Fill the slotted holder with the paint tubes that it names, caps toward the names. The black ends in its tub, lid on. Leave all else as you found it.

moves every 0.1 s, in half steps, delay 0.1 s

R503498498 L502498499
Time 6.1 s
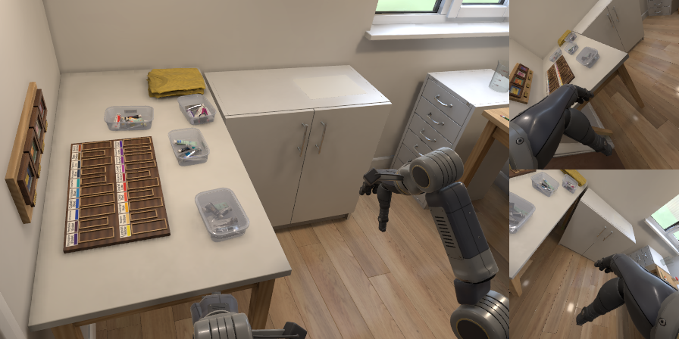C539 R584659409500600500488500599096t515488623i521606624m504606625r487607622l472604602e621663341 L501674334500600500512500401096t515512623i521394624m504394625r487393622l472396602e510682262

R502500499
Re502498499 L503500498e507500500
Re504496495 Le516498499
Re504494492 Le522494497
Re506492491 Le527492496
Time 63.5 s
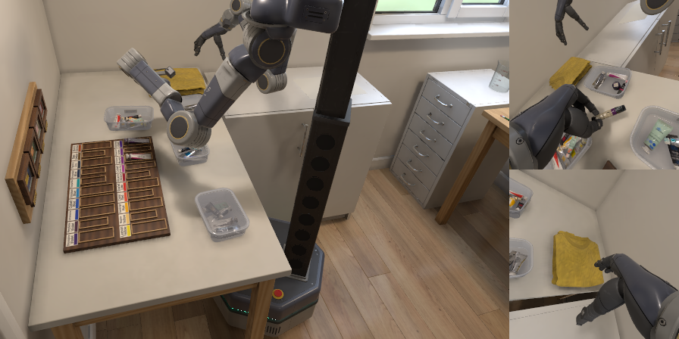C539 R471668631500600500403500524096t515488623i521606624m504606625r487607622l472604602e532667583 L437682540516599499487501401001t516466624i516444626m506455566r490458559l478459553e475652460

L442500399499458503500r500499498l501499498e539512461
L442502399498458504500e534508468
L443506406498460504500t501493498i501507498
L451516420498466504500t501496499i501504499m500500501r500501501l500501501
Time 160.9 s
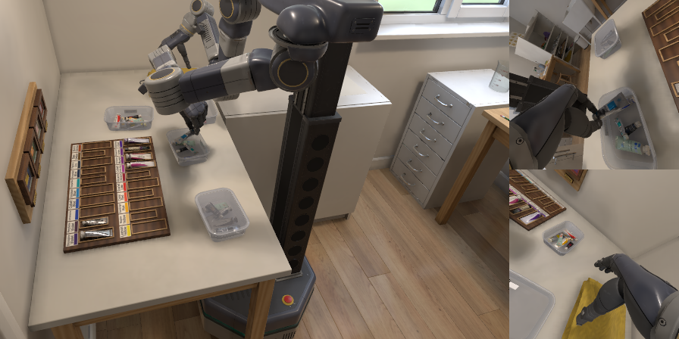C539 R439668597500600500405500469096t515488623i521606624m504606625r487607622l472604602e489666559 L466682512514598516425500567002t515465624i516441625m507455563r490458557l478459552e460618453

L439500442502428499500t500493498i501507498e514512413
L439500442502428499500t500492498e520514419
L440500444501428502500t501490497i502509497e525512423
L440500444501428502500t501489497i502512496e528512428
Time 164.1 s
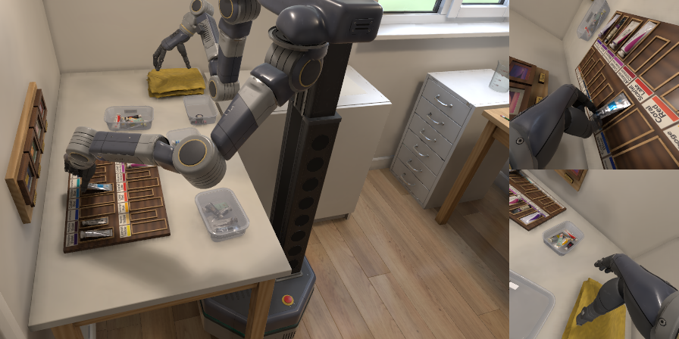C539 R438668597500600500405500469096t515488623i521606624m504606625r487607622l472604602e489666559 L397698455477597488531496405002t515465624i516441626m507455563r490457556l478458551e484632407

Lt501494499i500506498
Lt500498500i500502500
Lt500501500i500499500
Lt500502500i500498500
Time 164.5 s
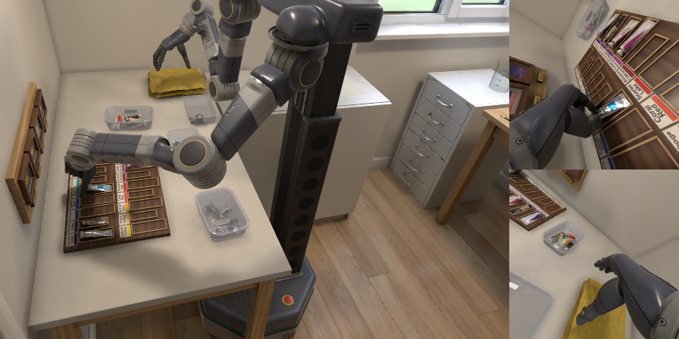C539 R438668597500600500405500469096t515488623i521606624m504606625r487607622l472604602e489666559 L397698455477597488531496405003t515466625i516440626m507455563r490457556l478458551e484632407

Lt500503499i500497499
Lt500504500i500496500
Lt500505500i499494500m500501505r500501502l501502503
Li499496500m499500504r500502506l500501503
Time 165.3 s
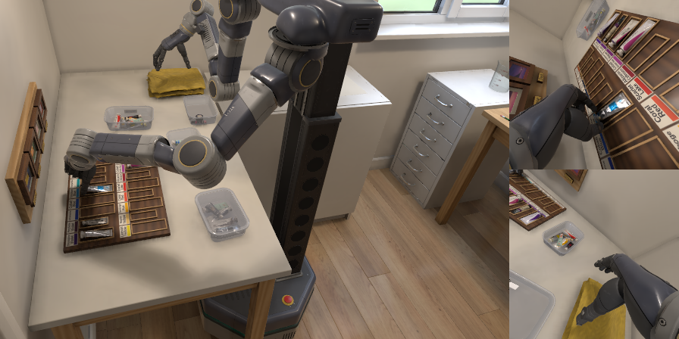C539 R438668597500600500405500469096t515488623i521606624m504606625r487607622l472604602e489666559 L396698455477597488531496405013t515472624i515433625m506455569r490459561l478460556e484632407

Lm500501503r500500502
Lm500500502r500500502
Lr500500502l500500501
Lt500499500r500501503l501501502
L503488501i500501500r500500502l501501501
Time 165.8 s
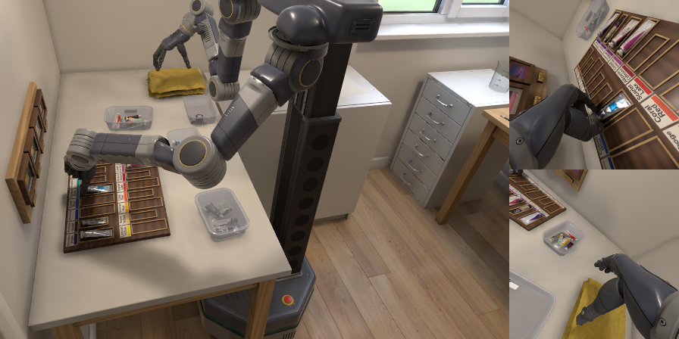C539 R438668597500600500405500469096t515488623i521606624m504606625r487607622l472604602e489666559 L396698455477597488531496405012t515472624i515433625m506457574r490459564l478460559e484632407

L506474501r500500501
L511452505e501478480
L522436512498498501500i500501500e504470471
L546442532494494502500e515474468
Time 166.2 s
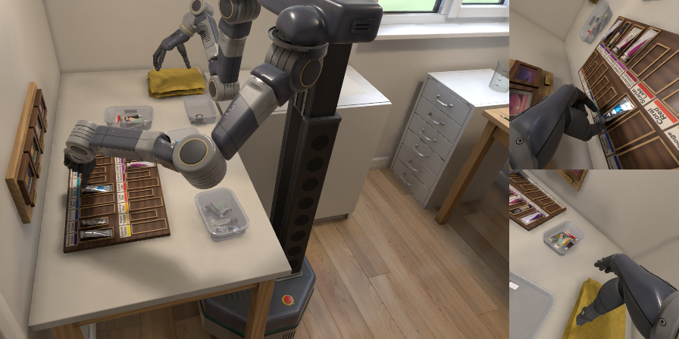C539 R438668597500600500405500469096t515488623i521606624m504606625r487607622l472604602e489667559 L399688456476596488532496405011t515471624i515434625m506457574r490460566l479461559e485628403

L571462551492492503500e521484471
L587482564492492503500e521494478
L595496569491490504500
L596500570491488504500
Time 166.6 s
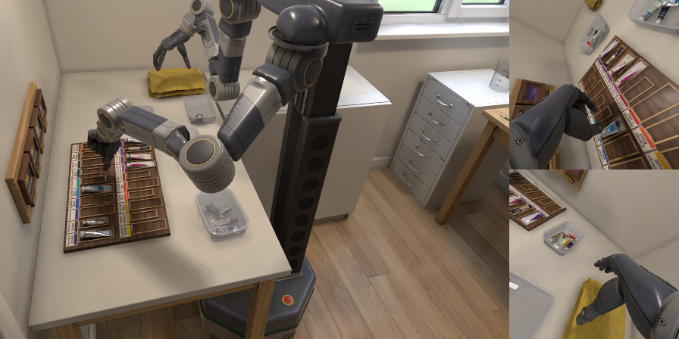C539 R439668597500600500405500469096t515488623i521606624m504606625r487607622l472604602e489666559 L413683467475595481537491407011t515472624i515434625m506457574r490460566l479461559e488626398

L597500572489490502500
L595500573489490502500
L594500572489488502500
L595500569489488502500e480536549
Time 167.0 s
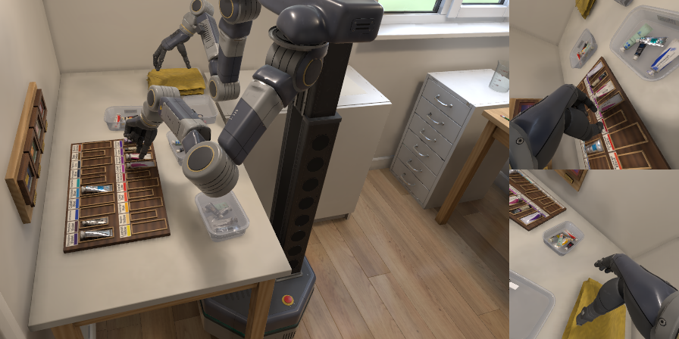C539 R438668597500600500405500469096t515488623i521606624m504606625r487607622l472604602e489666559 L434684482474592472544485412011t515472624i515434625m506457574r490460566l479461559e490632401

L595502569489490502500e475536560
L587510564491490504500e478538568
L576518555492492503500e484536566
L551518536494496502500
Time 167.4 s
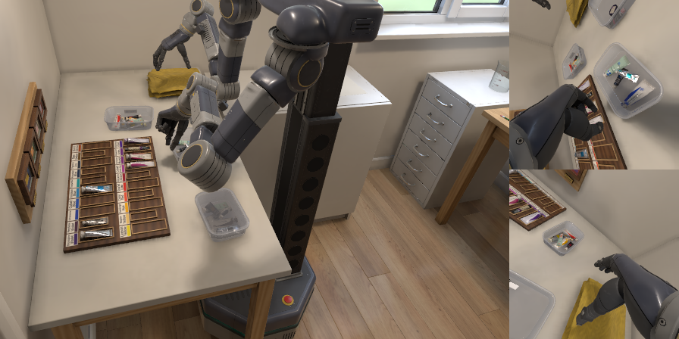C539 R438668597500600500405500469096t515488623i521606624m504606625r487607622l472604602e489667559 L455686498475589462552480417011t515472624i515434625m506457574r490460566l479461559e485642418

L527514518496498501500
L512508507
hold
hold
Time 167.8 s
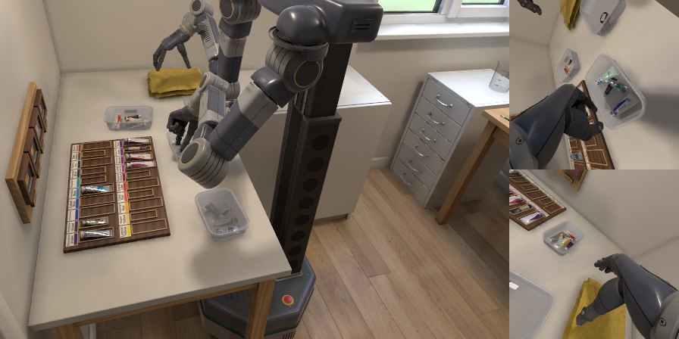C539 R438668597500600500405500469096t515488623i521606624m504606625r487607622l472604602e489667559 L459688500475588460553478418011t515472624i515434625m506457574r490460566l479461559e484644421

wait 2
L499486506504504502500t500501500
L497476517509512503500
L489478541520526508500
L483488564531542513500
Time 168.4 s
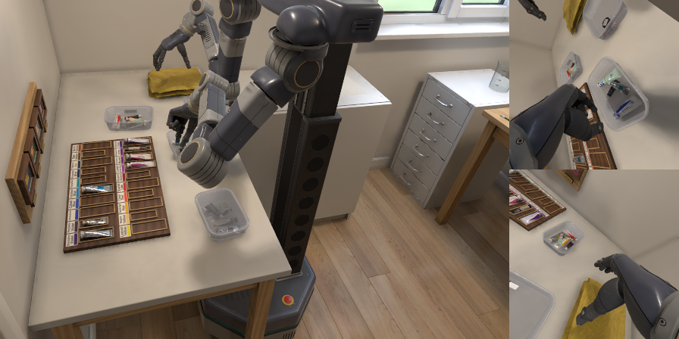C539 R438668597500600500405500469096t515488623i521606624m504606625r487607622l472604602e489667559 L458685504471590467547483414012t515472624i515434625m506457574r490460566l479461559e484643420

L480504574538550513500e503482469
L479516569538548510500e498478472
L485516549528534505500
L492512524517518503500
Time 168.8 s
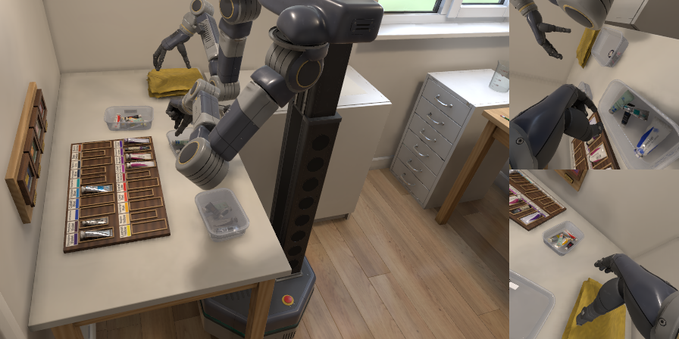C539 R438668597500600500405500469096t515488623i521606624m504606625r487607622l472604602e489667559 L452686520458591502516510402012t515472624i515434625m506457574r490460566l479461559e483639415

L500508510508508502500
hold
hold
hold
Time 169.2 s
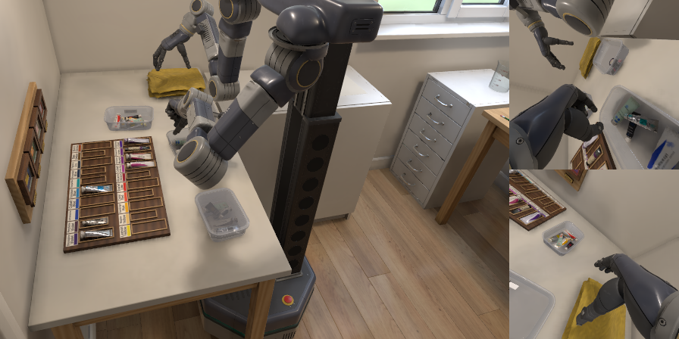C539 R438668597500600500405500469096t515488623i521606624m504606625r487607622l472604602e489667559 L452687522458590509511515402012t515472624i515434625m506457574r490460566l479461559e483639415

hold
L503502501
L506506501500502500500
L506518501
L503528498
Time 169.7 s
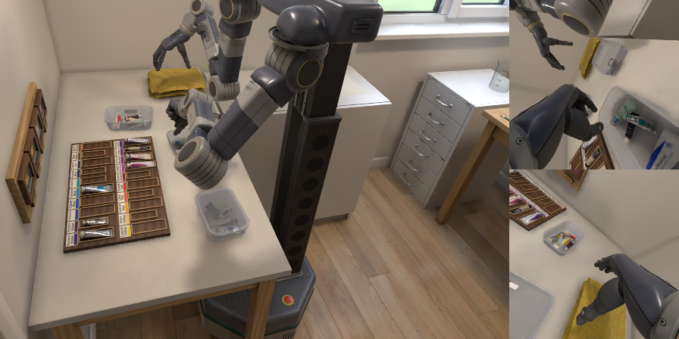C539 R438668597500600500405500469096t515488623i521606624m504606625r487607622l472604602e489667559 L452689523458590509510515402012t515472624i515434625m506457574r490460566l479461559e483639415

L503540498
L502544499
L502542499
L502534499
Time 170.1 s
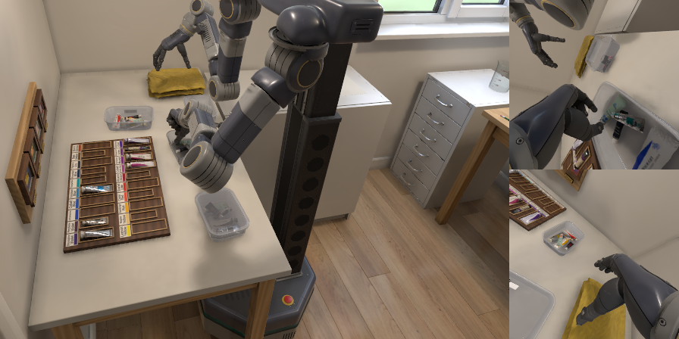C539 R438668597500600500405500469096t515488623i521606624m504606625r487607622l472604602e489667559 L452697523458590509510515402012t515472624i515434625m506457574r490460566l479461559e486642416

L502522499
L502510499
hold
hold
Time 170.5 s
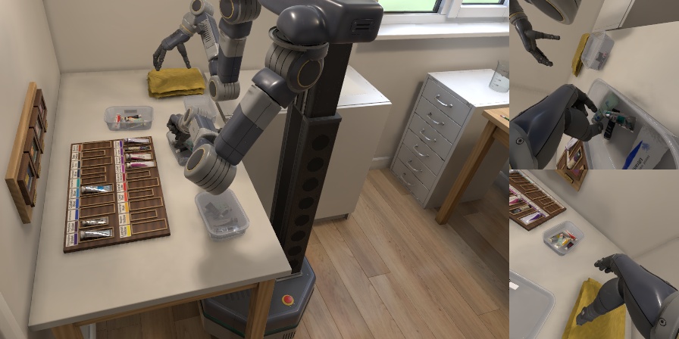C539 R439668597500600500405500469096t515488623i521606624m504606625r487607622l472604602e489667559 L452701523458590509510515402011t514472624i515434625m506457574r490460566l479461559e488644417

Lt501496500i500504500
Lt501495500i500505500
Li500505500
Lt501498500i500501500
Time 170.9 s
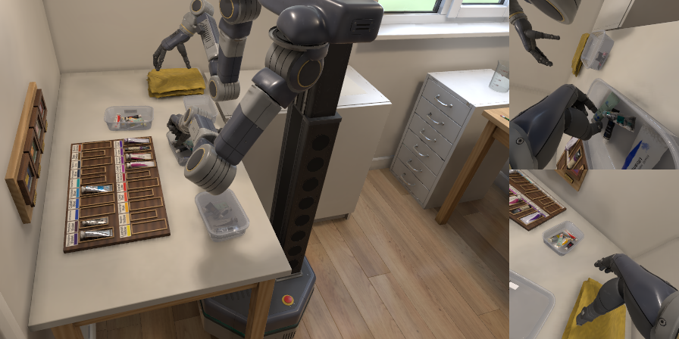C539 R438668597500600500405500469096t515488623i521606624m504606625r487607622l472604602e489667559 L452702523458590509510515402007t514469624i515437626m506457574r490460566l479461559e488644417

Lt501497499i500505498
Lt502492498i502509497m500500497r500500497l500500498
Lt502491497i502510497
Lm500500497r500500497l501500497
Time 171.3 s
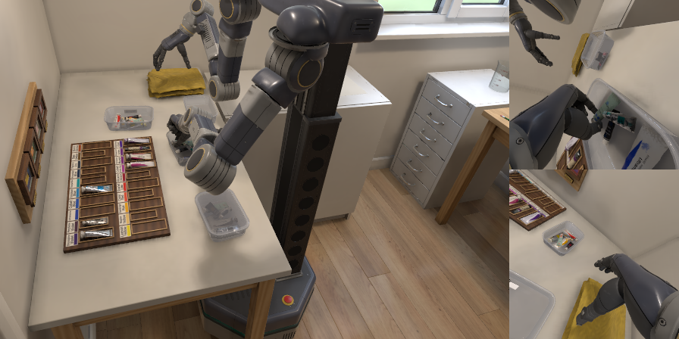C539 R438668597500600500405500469096t515488623i521606624m504606625r487607622l472604602e489667559 L452702523458590509510515402006t514468624i516439625m506457572r490460564l479461558e488644417

Lt501493498i500507498m500500497r500500497
Lt501496499i500504499m500500497l501500498
Lt501497499i500503499m500500497r500500497l500500498
Lr499499498l500499499
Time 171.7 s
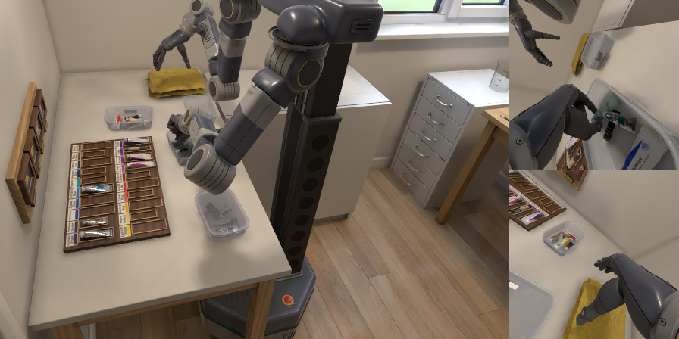C539 R438668597500600500405500469096t515488623i521606624m504606625r487607622l472604602e489667559 L452702523458590509510515402006t514469624i516439625m506457568r491460561l479461555e488644417

hold
L502490499l500499500
L502476499
L502450499
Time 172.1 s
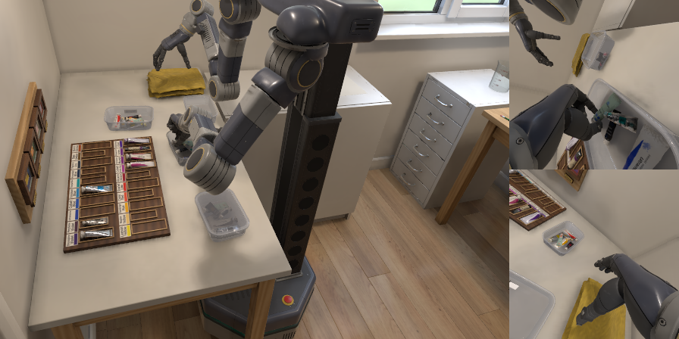C539 R438668597500600500405500469096t515488623i521606624m504606625r487607622l472604602e489667559 L452699523458590509510515402007t514469624i516438625m506457568r490459560l479460555e488644416

L502428499
L499424491
L492432481498500501500
L474456455496498501500
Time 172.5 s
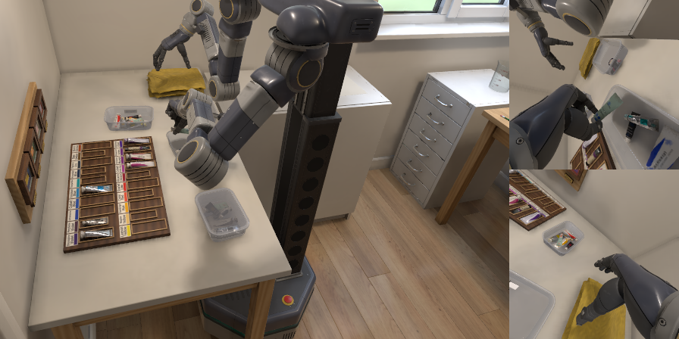C539 R438668597500600500405500469096t515488623i521606624m504606625r487607622l472604602e489667559 L451684521458590509510514401006t514469624i516439625m506457568r490459560l479460555e482636413

L457482430
L445496412496498501500e494418441
L438498402494496499500
L439500399494496499500
